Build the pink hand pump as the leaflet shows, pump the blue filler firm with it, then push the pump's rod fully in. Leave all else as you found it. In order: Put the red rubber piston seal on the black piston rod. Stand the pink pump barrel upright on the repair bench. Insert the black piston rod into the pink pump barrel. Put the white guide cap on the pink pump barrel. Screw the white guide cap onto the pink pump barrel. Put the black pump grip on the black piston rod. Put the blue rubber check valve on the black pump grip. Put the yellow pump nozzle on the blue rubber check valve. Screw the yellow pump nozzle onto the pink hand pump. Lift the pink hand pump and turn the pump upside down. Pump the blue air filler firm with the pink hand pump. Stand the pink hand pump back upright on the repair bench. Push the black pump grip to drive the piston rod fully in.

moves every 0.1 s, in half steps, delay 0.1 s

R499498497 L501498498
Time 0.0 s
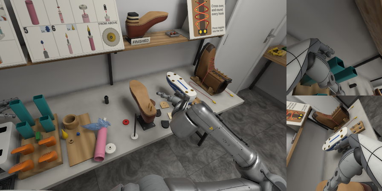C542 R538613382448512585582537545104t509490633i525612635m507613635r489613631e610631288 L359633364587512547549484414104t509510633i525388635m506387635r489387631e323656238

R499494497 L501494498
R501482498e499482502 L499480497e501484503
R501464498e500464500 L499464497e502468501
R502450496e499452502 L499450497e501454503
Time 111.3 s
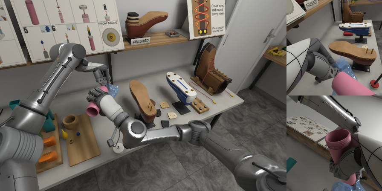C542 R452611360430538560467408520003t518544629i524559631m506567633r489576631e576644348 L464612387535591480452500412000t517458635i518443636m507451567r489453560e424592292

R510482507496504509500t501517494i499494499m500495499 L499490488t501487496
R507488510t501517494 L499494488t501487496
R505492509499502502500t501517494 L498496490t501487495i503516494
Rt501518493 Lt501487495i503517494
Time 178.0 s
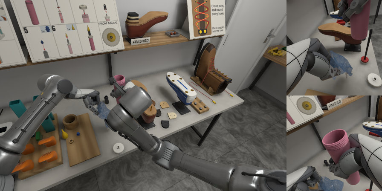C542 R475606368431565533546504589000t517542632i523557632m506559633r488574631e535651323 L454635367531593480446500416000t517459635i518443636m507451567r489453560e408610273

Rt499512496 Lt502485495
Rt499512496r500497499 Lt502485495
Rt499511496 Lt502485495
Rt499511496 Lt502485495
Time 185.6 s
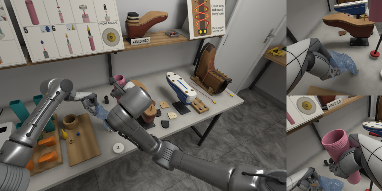C542 R475606368431565533546504589000t518543631i524557632m506559633r488573631e535651323 L447647376533592479447500415000t517459635i518443636m507451567r489453560e415613280

Rt500511496 L490512513t502485495
Rt500511497 L490510511500498500500t502485495
Rt500510497 L495508506t502485495
Rt500511497 L498504504t502485495
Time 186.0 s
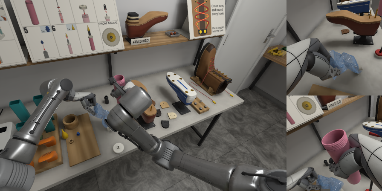C542 R475606368431565533546504589000t518543631i524557632m506559633r488573631e535651323 L445650379533592479448500414000t517459635i518443636m507451567r489453560e416613281

Rt500511496 L499500502t502485495
Rt500511496 Lt502485495
Rt500511496 Lt502485495
Rt500511496 Lt502485495
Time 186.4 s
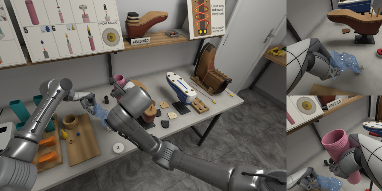C542 R475606368431565533546504589000t518543631i524557632m506559633r488573631e535651323 L444650379533592479448500414000t517459635i518443636m507451567r489453560e417613282

Rt500511497 Lt502485495
Rt500510497 Lt502485495
Rt500511497 Lt502485495
Rt500511496 Lt502485495
Rt500511496 Lt502485495
Rt500511496 Lt502485495
Rt500511497 Lt502485495
Rt500511497 Lt502485495
Rt500511496 Lt502485495
Rt500511496 Lt502485495
Rt500511496 Lt502485495
Rt500511497 Lt502485495
Rt500511497 Lt502485495
Rt500511496 Lt502485495
Rt500512496 Lt502485495
Rt500511496 Lt502485495
Rt500511496r501497499 Lt502485495
Rt500511496 Lt502485495
Rt500511496 Lt502485495
Rt500510497r500498500 Lt502485495
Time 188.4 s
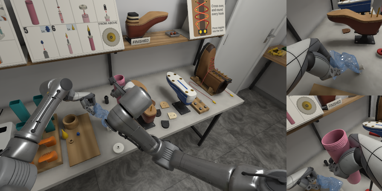C542 R475606368431565533546504589000t518543631i524557632m506559633r489573631e535651323 L444650379533592480448500414000t517459635i518443636m507451567r489453560e417613282

Rt500510497 Lt502485495
Rt500510497 Lt502485495
Rt500511496r500497499 Lt502485495
Rt500511496 Lt502485495
Rt500511496 Lt502485495
Rt500511496 Lt502485495
Rt500510497 Lt502485495
Rt500510497 Lt502485495
Rt500510497 Lt502485495
Rt501511496r500498500 Lt502485495
Rt501511496 Lt502485495
Rt501511496 Lt502485495
Rt501511497 Lt502485495
Rt501510497r500497499 Lt502485495
Lt502485495
Rt501511496 Lt502485495
Lt502485495
Lt502485495
Lt502485495
Lt502485495
Lt502485495
Lt502485495
Lt502485495
Lt502485495
L503500499500498500500t502485495
L502502501t502485495
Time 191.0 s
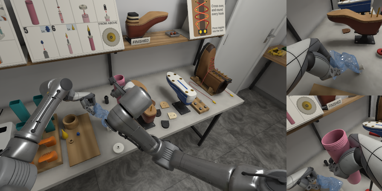C542 R475606368431565533546504589000t518543631i524557632m506559633r489572631e535651323 L444650379533592480448500414000t517459635i518444636m507451567r489453560e417613282

L498504504502498501500t502485495
L496508509501498503500t502485495
L494512513503496504500t502485495
L494516517503494504500t502485495
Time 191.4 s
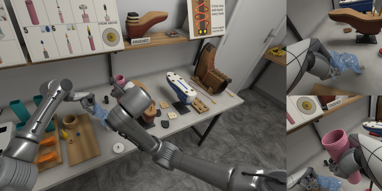C542 R475606368431565533546504589000t518543631i524557632m506559633r489572631e535651323 L443652381533592481450500413000t517459635i518444636m507451567r489453560e418614283

L492518518503494504500t502485495
L492518518502494505500t502485495
L492516516502492505500t502485495
L494518517503492504500t502485495
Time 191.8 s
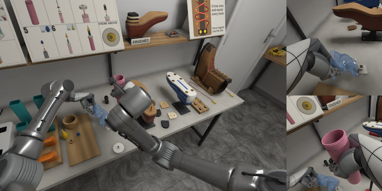C542 R475606368431565533546504589000t518543631i524557632m506559633r489572631e535651323 L441656385532593483453500412000t517459635i518444636m507451567r489453560e420614285

L494518517503492504500t502485495
L494520517504490506500t502485495
L494518517504488506500t502485495
L495520515502486505500t502485495
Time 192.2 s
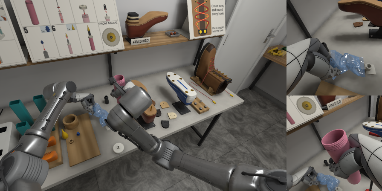C542 R475606368431565533546504589000t518543631i524557632m506559633r489572631e535651323 L439660389530594486459500409000t517459635i518444636m507451567r489453560e423615287

L495520515502488505500t502485495e512500508
L496520514502488505500t502485495
L496514514503488504500t502485495
L498512510503490504500t502485495
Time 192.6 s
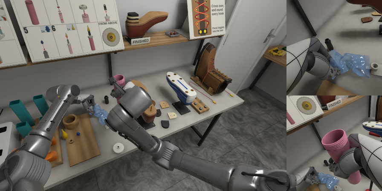C542 R475606368431565533546504589000t518543631i524557632m506559633r489572631e535651323 L437665393528595490467500406000t517459635i518444636m507451567r489453560e424616288

L499510506503492504500t502485495
L503506504501494503500t502485495
L502502501t502485495
Lt502485495
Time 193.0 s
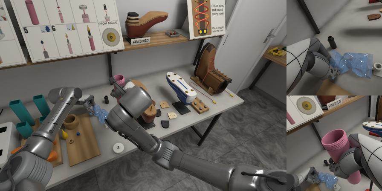C542 R475606368431565533546504589000t518543631i524557632m506559633r489572631e535651323 L437668395527596493473500404000t517459635i518444636m507451567r489453560e424617288

Lt502485495
Lt502485495
Lt502485495
Lt502485495
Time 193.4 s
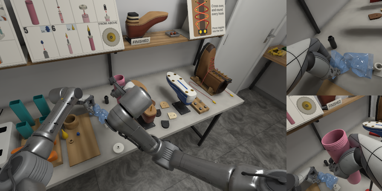C542 R475606368431565533546504589000t518543631i524557632m506559633r489572631e535651323 L436668395527596493473500404000t517459635i518444636m507451567r489453560e425617288

Lt502485495
Lt502485495
Lt502485495
Lt502485495
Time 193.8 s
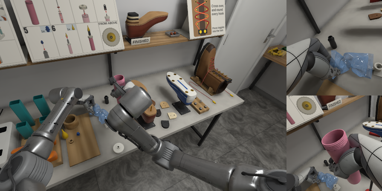C542 R475606368431565533546504589000t518543631i524557632m506559633r489572631e535651323 L436668395527596493473500404000t517459635i518444636m507451567r489453560e425617288

Lt502485495
Lt502485495
Lt502485495
Lt502485495
Lt502485495
Rt503510497i498494498r499498499 Lt502485495
Rt503510497 Lt502485495
Rt503511497 Lt502485495
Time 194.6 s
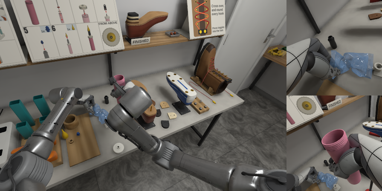C542 R475606368431565533546504589000t518543631i524557632m506559633r489572631e535651323 L436668395527596493473500404000t517459635i518444636m507451567r489453560e425617288

Rt503511496 Lt502485495
Rt503511496r500499500 Lt502485495
Rt503511496 Lt502485495
Rt503510497 Lt502485495
Lt502485495
Lt502485495
Lt502485495
Lt502485495
Lt502485495
Lt502485495
Lt502485495
Lt502485495
Lt502485495
Lt502485495
Lt502485495
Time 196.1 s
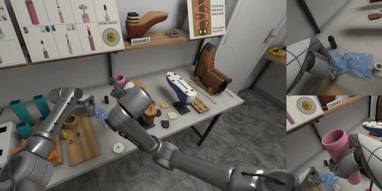C542 R475606368431565533546504589000t518543631i523557632m506559633r488572631e535651323 L436668395527596493473500404000t517459635i518444636m507451567r489453560e425617288

Lt502485495
Lt502485495
Lt502485495
Lt502485495
Lt502485495
Lt502485495
Lt502485495
Lt502485495
Lt502485495
Lt502485495
Lt502485495
Lt502485495
Lt502485495
Lt502485495
Lt502485495
Lt502485495
Lt502485495
Lt502485495
Lt502486496
Lt500493497i501506497m500501503r500501503
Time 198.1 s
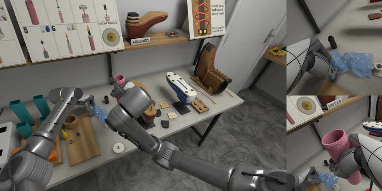C542 R475606368431565533546504589000t518543631i523557632m506559633r488572631e535651323 L436668395527596493473500404000t517459635i518444636m507451567r489453560e425617288

Lt499505499i499492500m500502508r500501505
Lt498513499i498480501m500502512r500504508
Lt497515500i498482500r500503508
Lt498510500i499489499r500501505
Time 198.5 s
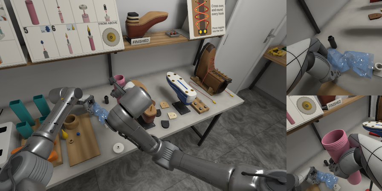C542 R475606368431565533546504589000t518543631i523557632m506559633r488572631e535651323 L436668395527596493473500404007t516466634i517432636m507453577r489456567e425617288

Li500498499r500500503
hold
Lt500501500i500499500
Lt499504500i500495500
L498496499t499506500i500493500
L496494500
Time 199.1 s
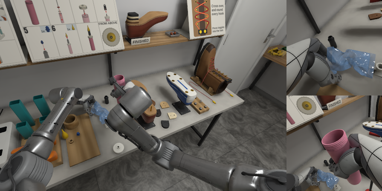C542 R475606368431565533546504589000t518543631i523557632m506559633r488572631e535651323 L436668395527596493473500404018t515474634i517425635m507453580r489457571e425617288

L492492503
L489490504
L488490503t500501500
L488490503
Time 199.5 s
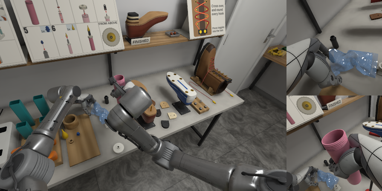C542 R475606368431565533546504589000t518543631i523557632m506559633r488572631e535651323 L434667396527596493473500404026t514478634i517419635m507453580r489457571e426616289

L488488503
L489482504
L493478501
L496474498
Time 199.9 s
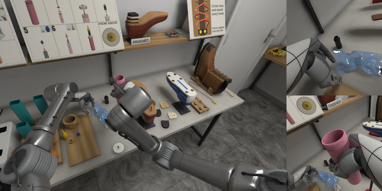C542 R475606368431565533546504589000t518543631i523557632m506559633r488572631e535651323 L431665398527596493473500404027t514479634i517419635m507453580r489457571e428613292

L498470499
L499466497
L501466494500498500500
L501464487500494500500
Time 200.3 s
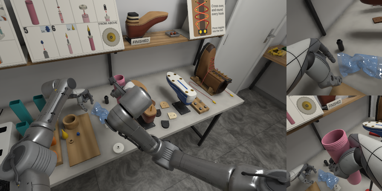C542 R475606368431565533546504589000t518543631i523557632m506559633r488572631e535651323 L430658398527596493473500404027t514479634i517419635m507453580r489457571e426609292

L502462481500490500500
L502462472501486498500
L504460469499482497500
Rt501511497 L503460464499480497500e457498460
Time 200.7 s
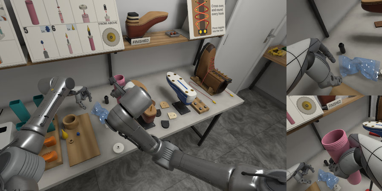C542 R475606368431565533546504589000t518543631i523557632m506559633r488572631e535651323 L430652395527596495480501402027t514479634i517419635m507453580r489457571e420610286

Rt501511497 L506460463499482497500e461496460
Rt501511496 L505466465500484496500e468496465
Rt501511496 L505470471500486496500
Rt501511496 L504478482499490497500
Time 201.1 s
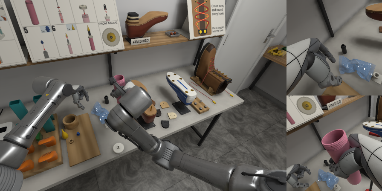C542 R475606368431565533546504589000t518543632i523557632m506559633r488572631e535651323 L430644388529596499493500400027t514479634i517419635m507453580r489457571e410610276

Rt500510497 L503488488498494499500
Rt500510497 L503494495
Rt500510497 L504496497
Rt500511496
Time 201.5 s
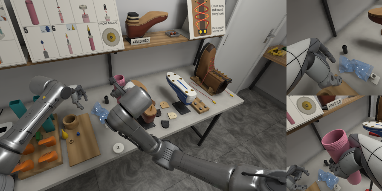C542 R475606368431565533546504589000t518543631i523557632m506559633r488572631e535651323 L430642385531595500499500400027t514479634i517419635m507453580r489457571e408609273

Rt500511496
Rt500511496
Rt500510497 Lt499504501i500495501m500500506
Rt500510497 Lt498514502i503485502m499496524
Rt500510497 Lt496524500i505474500m498472546
Rt500511496 Lt496523499i506476499m500446548
